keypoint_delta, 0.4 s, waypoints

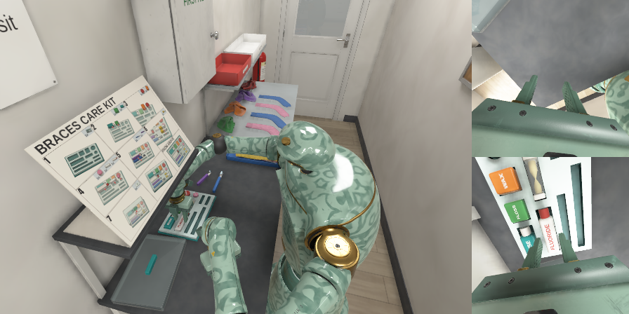R -228 840 687, 0 100 1, 97 0 -25, 33. L -40 764 411, 2 100 2, 84 -2 53, 50. Base. Camera 887, 0 60 80, 100 0 0

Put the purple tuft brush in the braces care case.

R501500507505500500496500502 L500500500 B500500500
